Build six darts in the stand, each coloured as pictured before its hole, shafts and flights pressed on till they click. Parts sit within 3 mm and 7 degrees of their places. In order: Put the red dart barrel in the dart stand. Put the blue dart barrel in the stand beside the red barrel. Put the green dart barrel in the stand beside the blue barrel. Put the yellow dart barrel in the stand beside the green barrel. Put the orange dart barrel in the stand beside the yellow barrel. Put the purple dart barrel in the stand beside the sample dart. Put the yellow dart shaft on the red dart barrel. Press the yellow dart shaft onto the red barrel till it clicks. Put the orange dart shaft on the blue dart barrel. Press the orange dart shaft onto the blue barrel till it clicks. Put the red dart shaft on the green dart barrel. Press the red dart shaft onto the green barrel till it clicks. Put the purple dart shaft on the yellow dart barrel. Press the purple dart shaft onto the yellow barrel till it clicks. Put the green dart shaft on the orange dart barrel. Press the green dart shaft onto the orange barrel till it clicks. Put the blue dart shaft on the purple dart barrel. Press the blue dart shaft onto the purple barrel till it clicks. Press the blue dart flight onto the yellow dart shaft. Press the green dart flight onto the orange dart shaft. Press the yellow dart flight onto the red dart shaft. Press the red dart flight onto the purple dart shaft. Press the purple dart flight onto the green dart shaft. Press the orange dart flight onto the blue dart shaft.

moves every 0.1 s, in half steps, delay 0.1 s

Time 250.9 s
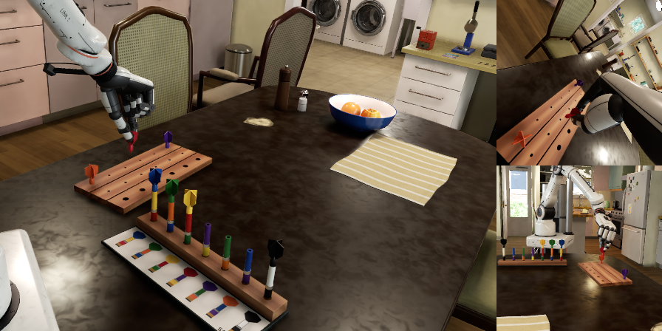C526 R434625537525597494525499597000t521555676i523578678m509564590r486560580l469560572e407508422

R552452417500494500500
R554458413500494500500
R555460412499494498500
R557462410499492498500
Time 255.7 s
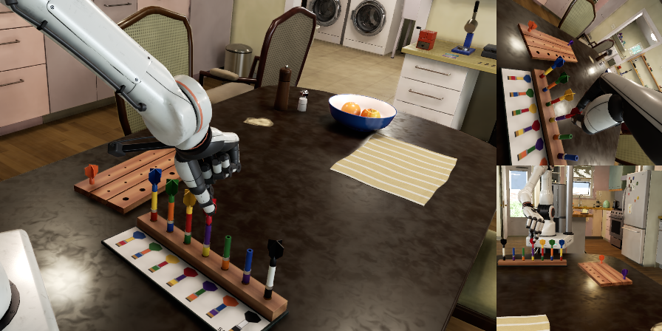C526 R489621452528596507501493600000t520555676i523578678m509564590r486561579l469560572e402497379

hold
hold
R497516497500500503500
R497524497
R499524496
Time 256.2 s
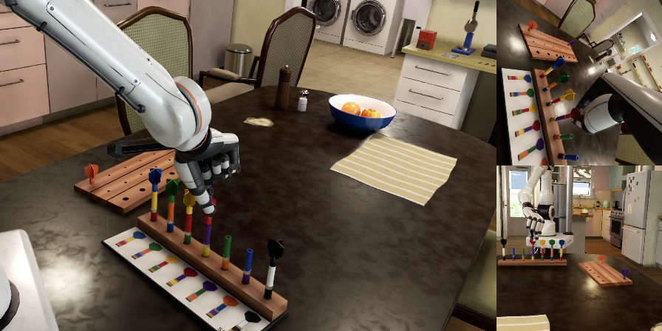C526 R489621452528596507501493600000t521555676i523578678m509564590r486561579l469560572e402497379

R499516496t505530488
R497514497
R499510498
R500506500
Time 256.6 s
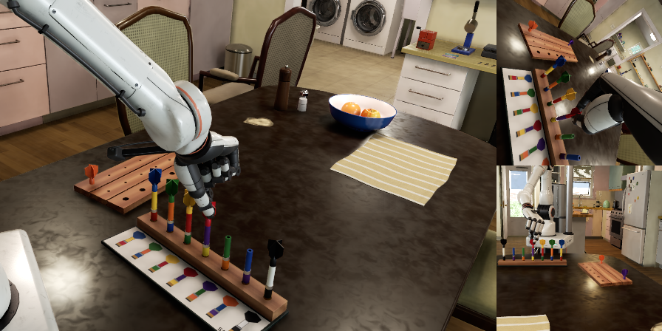C526 R489622452528596507501492600000t520555676i523578678m509564590r486561579l469560572e403497380

R500504500
R500504500500500500500
hold
hold
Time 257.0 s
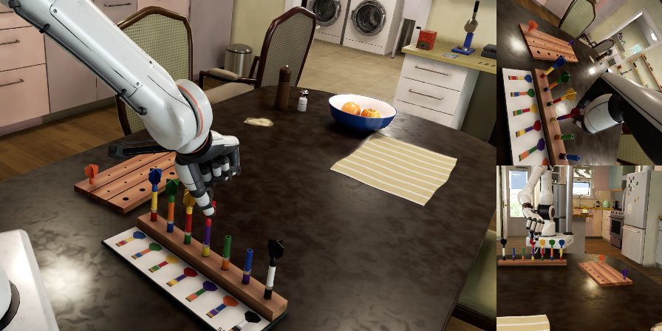C526 R489622452528596507501493600000t520555676i523578678m509564590r486561579l469560572e403497380

R499502498t503523491i504477490
Rt501508497i501492497
Rt500499500i500501500
Rt500499500i500501500
Rt500498500i500502500
R499500498t501498500i500502500
Rt501494500i499505500m500499502r500499502l500499502
Rt501487501i498513500m500501505
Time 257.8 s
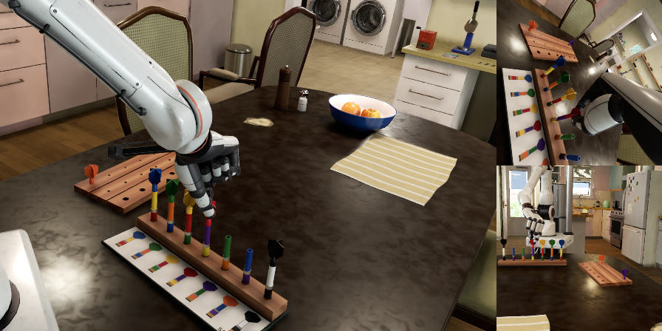C526 R489622452528596507501493600000t520552676i523581678m509564590r486561579l469560572e403497380

R502494499t501481500i498519499m500498509r500497509l501497507
R502486499t501486501i499514500m499499505r500498506l502496506
R499470498t501493500i500506500m499497507l501498507
R497454503m500498506r500498505l500500504
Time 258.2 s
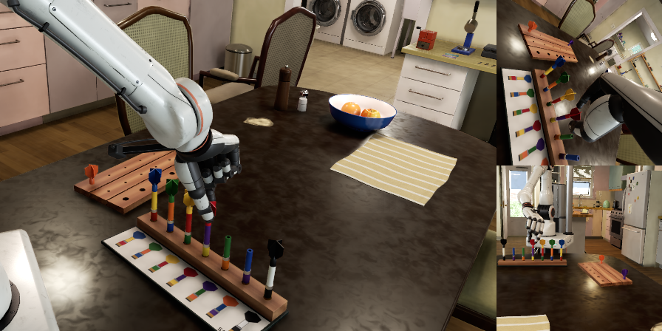C526 R489620452528596507501493600026t521534676i521600678m509562597r486558587l469556579e401497379

R493442522499498498500t500501500l500501504
R487442546498496501500m500500503
R478464569498496501500m500501502r500500503l501500502
R474486589500494500500r500501502
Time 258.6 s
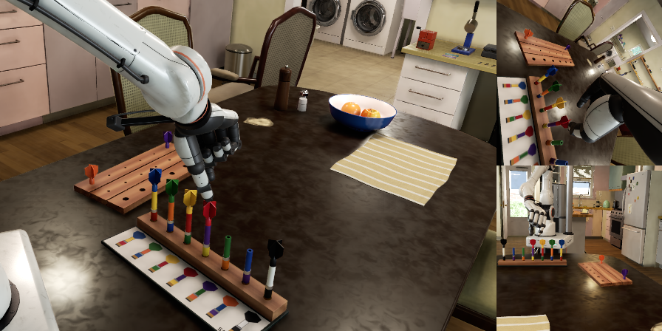C526 R487609457528596507499493600025t522534677i522599678m509560603r486556591l469556583e397498376

R472502596500494500500m500501502r500501502l501499501
R471508597500494500500
R470514596501492502500
R469516599501492502500
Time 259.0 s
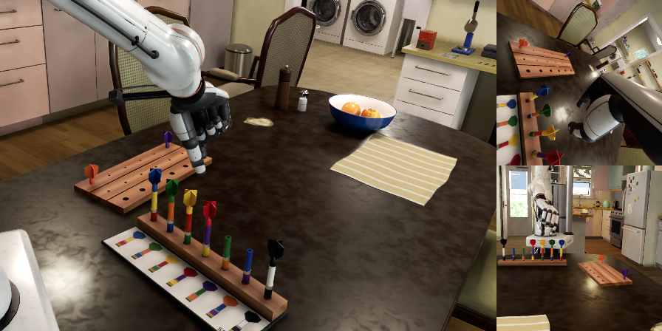C526 R482609477527596505496496600025t521534677i522599678m509561605r486557594l470556584e404497380

R471516597503494500500
R470516596503494500500
R470514593502494499500
R471514594502492499500
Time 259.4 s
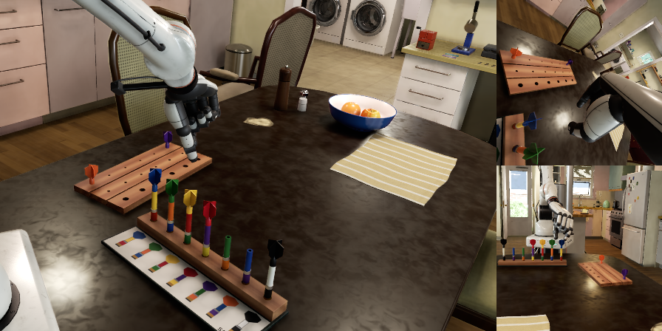C526 R475613499526596506491497600025t521534677i522599678m509561605r486557594l470555584e413498391

R471516597501492502500
R471516597501494502500
R470516596503494500500
R470516596503494500500
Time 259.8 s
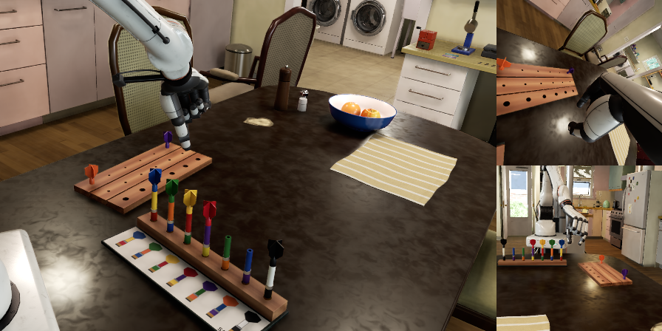C526 R468617523526596505486498599025t521534677i522599678m509561605r486557594l470555584e420504410

R471516594503494500500
R471514597503492500500
R471514594503492500500
R470516596500494500500
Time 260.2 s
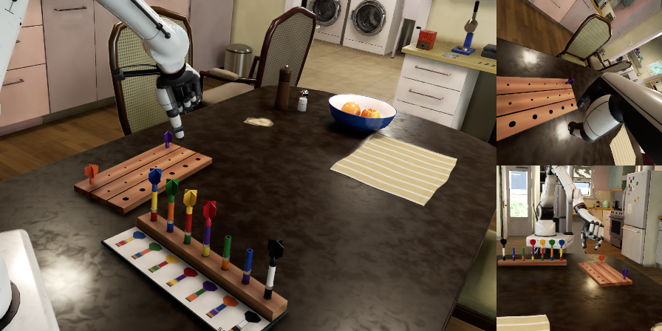C526 R463620542526597506481499598025t521534677i522599678m509561605r486557594l470555584e422509422

R471516594500494500500
R471516594503494500500
R471518594503494500500
R473520593503492500500
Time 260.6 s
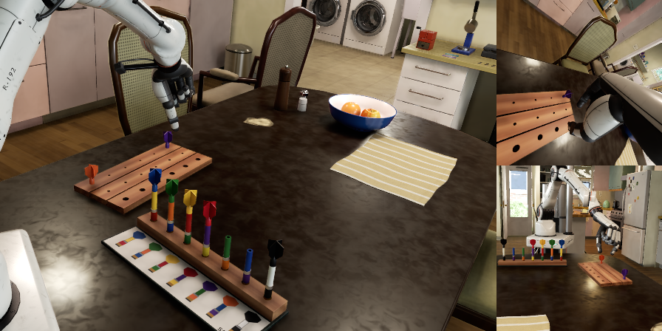C526 R456624564525597505477501597025t521534677i522599678m509561605r486557594l470555584e423521438

R476522582503494500500
R480526568503496500500
R486528547503496500500
R492528528
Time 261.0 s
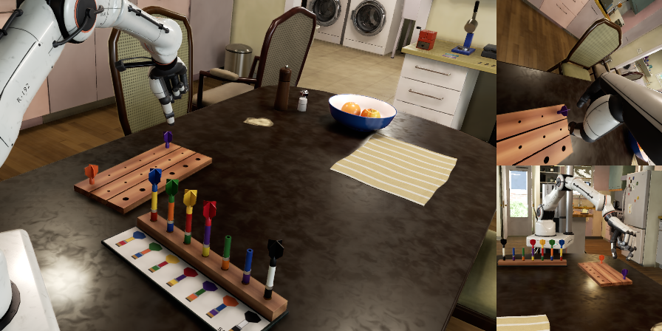C526 R451629582525597505473501596025t521534677i522599678m509561605r486557594l470555584e423536452

R498522513
R500514503
hold
hold
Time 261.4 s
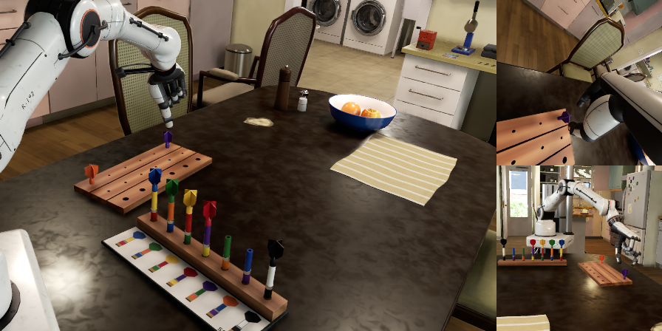C526 R450634586524597506472501596025t521534677i522599678m509561605r486557594l470555584e423542455

hold
hold
hold
R500496494
hold
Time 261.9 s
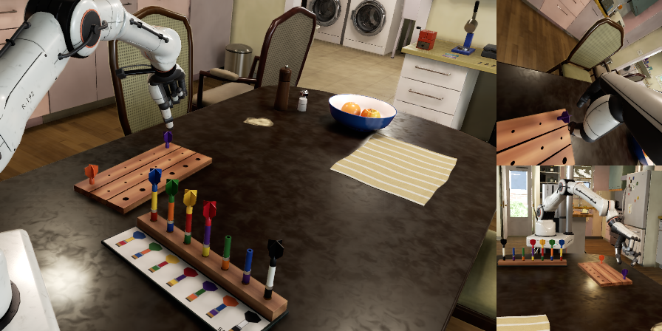C526 R450634586524597507472500596025t521534677i522599678m509561605r486557594l470555584e423542455

hold
hold
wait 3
R502514499t500505500i500496500
R503530497499500498500
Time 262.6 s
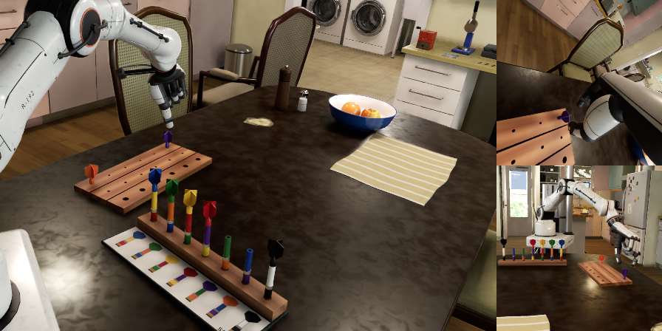C526 R450634586524597507472500596025t521534677i522599678m509561605r486557594l470555584e423541455

R503542497
R502538499t500504500i500496500
R500532497t500504500
R499516498i500496500
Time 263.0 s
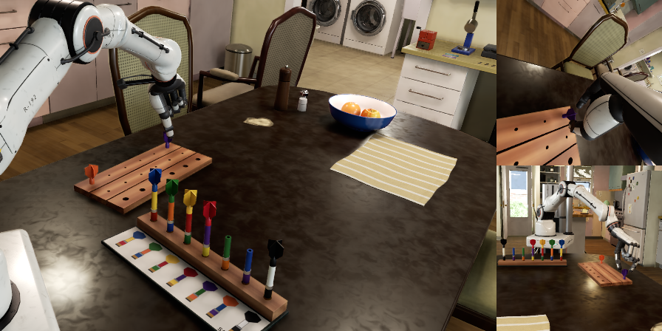C526 R451642586525597506472501596018t522539677i522596678m509561605r486557594l470555584e424545457

R497506497t500504500i500496500
Rt500504500i500496500
Ri500496500
Rt499504500i500496500
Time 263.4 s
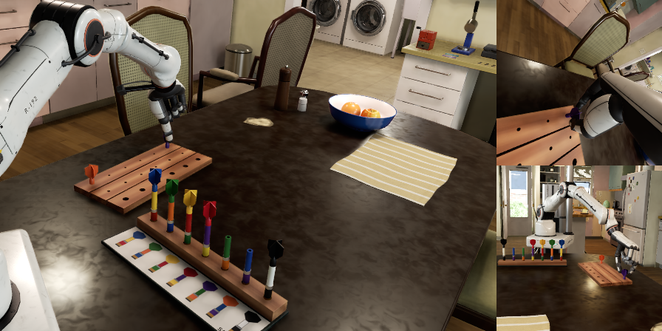C526 R450645586525597506472501596011t522544677i522591678m509561605r486557594l470555584e424546457

Rt499504500i500496500
Rt499504500i500495500
Rt500504500i500495500
Rt500504500i500495500
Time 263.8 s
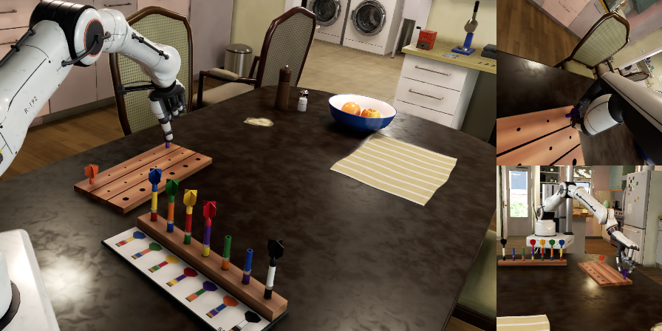C526 R450645586525597506472501596004t521549677i522586678m509561605r486557594l470555584e424546457

Rt500504500i500495500
Rt500504500i501495500
Rt501505498i501494498
Rt502518493i503483493m500500496r500501497l500501497
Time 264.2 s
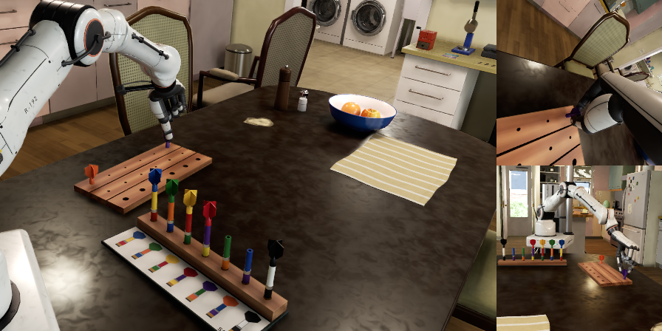C526 R450645586525597506472501596000t521552677i523581679m509561605r486557594l470555584e424546457

R500498497t503529488i505472487m500499495r500500496l501500496
Rt504532487i506470486r500500496l501501496
Rt504530488m500500495r500500496l501501496
Rm500500495r500500496
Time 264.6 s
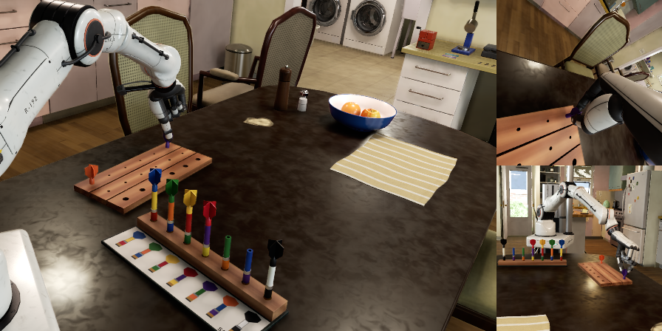C526 R451645586525597506472501596000t521555676i523579677m509561601r486557590l470556581e424546457

Rr500501496l501501497
R500492497t504530487m500500496r500501496l500501497
R500484497m500500496r500501496l500501497
R503468492
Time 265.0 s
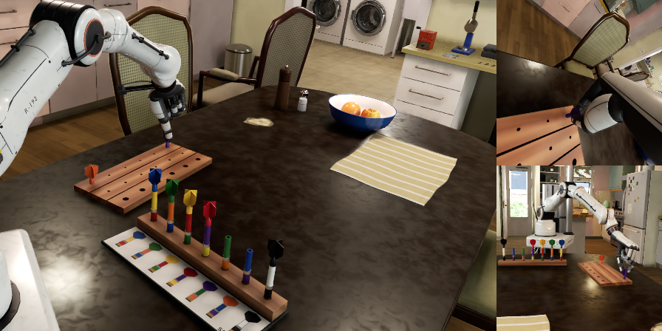C526 R451644586525597506472501596000t521555676i523579677m509561595r486558585l470558576e424545457

R511454482m500501496r499501496l500501497
R528452459501504502500
R544460435501506502500
R555468417m500502498r500502499
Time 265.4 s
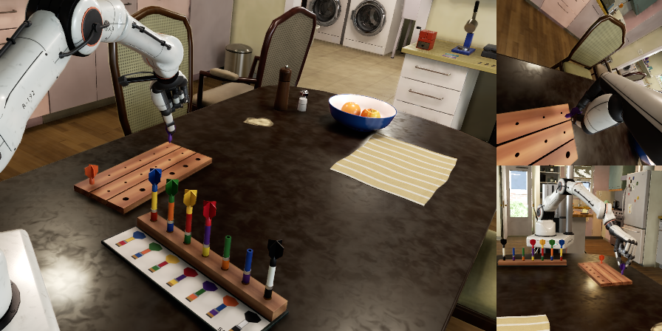C526 R454637582525597507473500596000t521555676i523579677m510562591r486558581l469559573e425539453

R557474410500504500500
R559478406500506500500
R554480407500506500500r499502499l500500499
R553480403500506500500
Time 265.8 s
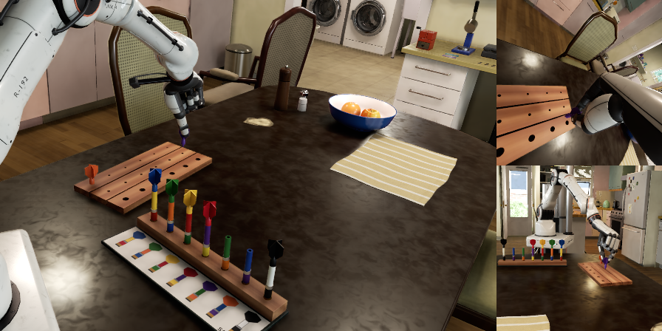C526 R466631564525596508477498597000t521555676i523579677m510564589r486560580l469559573e428525440

R549480404500506500500
R548480400498506501500
R545480400497506500500
R544480398499506498500
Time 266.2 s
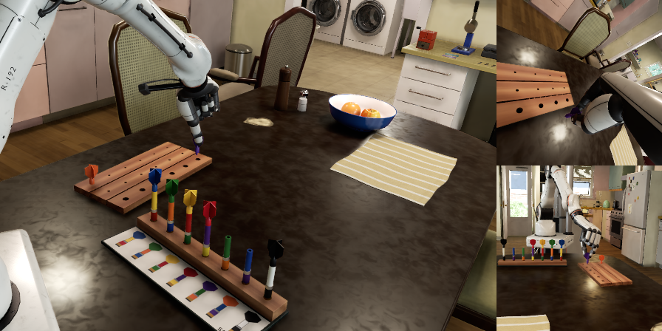C526 R477627543525596508481497598000t521555676i523579677m510564589r485561579l469559572e429514426

R541480398500506500500
R539480396498506501500
R535482397498506501500
R532482394499506498500
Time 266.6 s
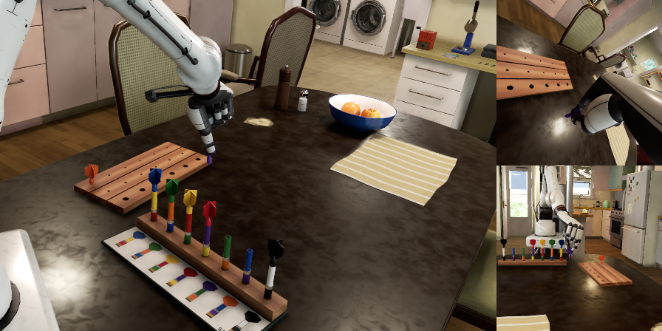C526 R487622518526596508486496599000t521555676i523579677m510564589r485561579l469559572e426505409

R530480394499506498500
R527480394498506501500
R525482395498506501500
R524482391497506500500
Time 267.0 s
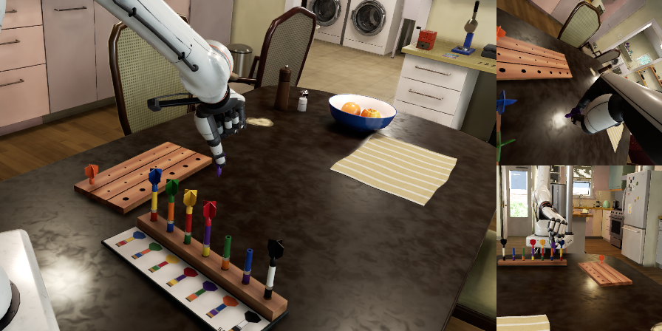C526 R493618498527596508490494599000t521555676i523579677m510564589r485561579l469559572e422501399

R520480392498506501500
R517480392500506500500
R516482393499506498500
R513484390497506500500
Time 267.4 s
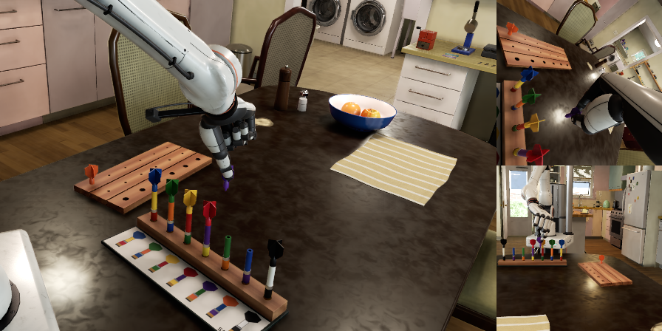C526 R497614475528596509495493600000t521555676i523579677m510564589r485561579l469559572e414498387

R510484393498506501500
R508490403498506501500
R506498415
R504510438496504501500
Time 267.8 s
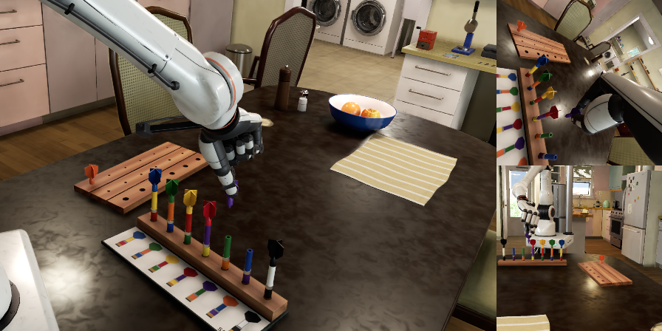C526 R499611450529595509499491600000t521555676i523579677m510564589r485561579l469559572e403497380

R503518458
R501518480
R500514494
hold
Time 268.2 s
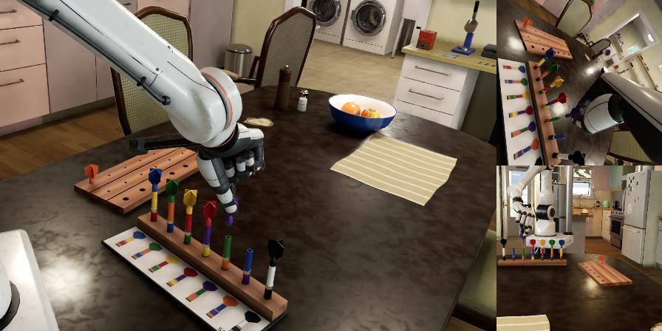C526 R500614442528596508501492600000t521555676i523579677m510564589r485561579l469559572e403497380

hold
hold
hold
hold
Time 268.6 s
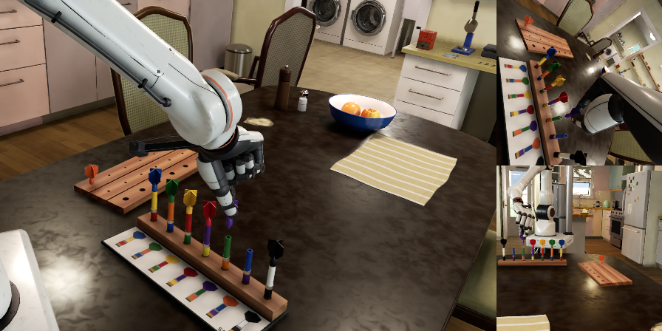C526 R500615442528596507501493600000t521555676i523579677m510564589r485561579l469559572e404497380

R500500500t505529488
hold
R500500500
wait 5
R498508501499500498500
R497516500497500497500
R499516498
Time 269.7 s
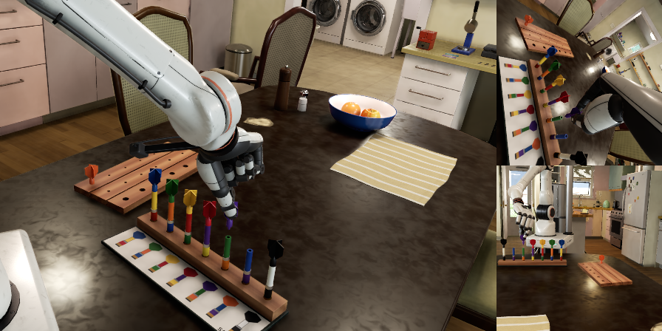C526 R499616443529596506501494600000t521555676i523579677m510564589r485561579l469559572e404497380

R500512500
R500508500
R500506500
R502504499
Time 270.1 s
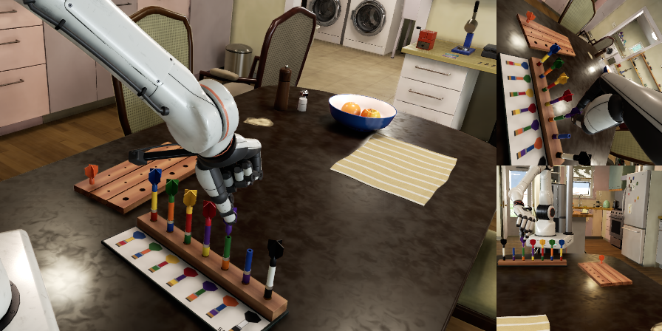C526 R499619443529595505501494600000t521555676i523579677m510564589r485561579l469559572e406497381

R502504499
R500504500
R499506498
R499510498
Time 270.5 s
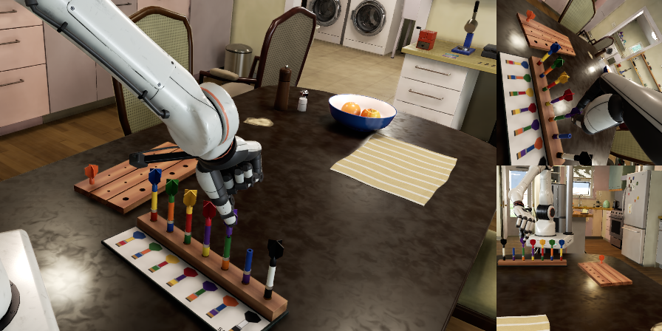C526 R500620443529595505501494600000t521555676i523579677m510564589r485561579l469559572e407497381

R497514497
R497512497
hold
hold
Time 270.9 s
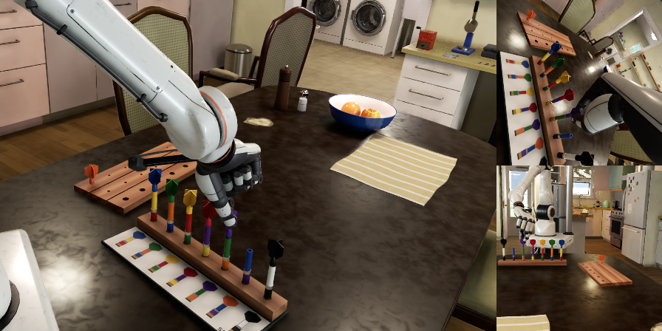C526 R500621443530595506501494600000t521555676i523579677m510564589r485561579l469559572e407497381

R497516497498500501500
R497524497
R497524497
R497522497t504529488
R497514497
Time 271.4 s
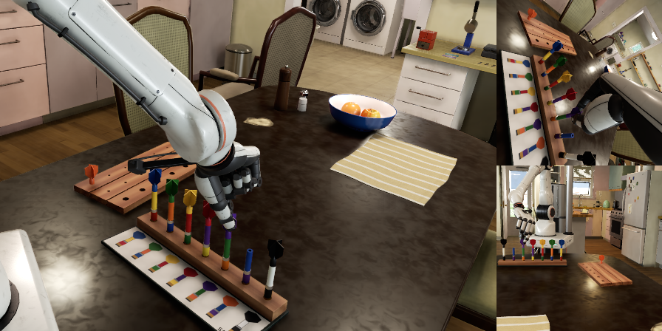C526 R499622443530595506501494600000t521555675i523579677m510564589r485561579l469559572e408497382

R499510498
R500506500
R500502500500500500500
hold
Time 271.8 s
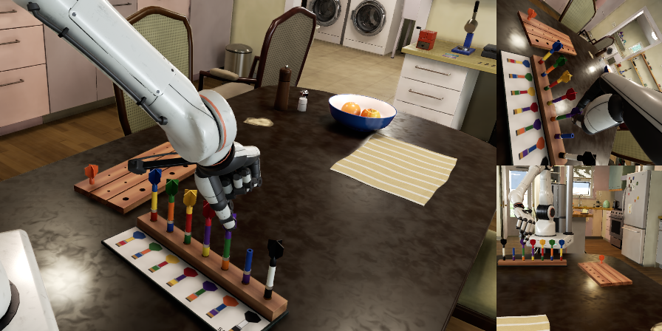C526 R499622443530595505501494600000t521555675i523579677m510564589r485561579l469559572e408497382

hold
R502502499t502515495i503485495
R502500499t500499500i500499500
Ri500501500
Rt500499500i500501500
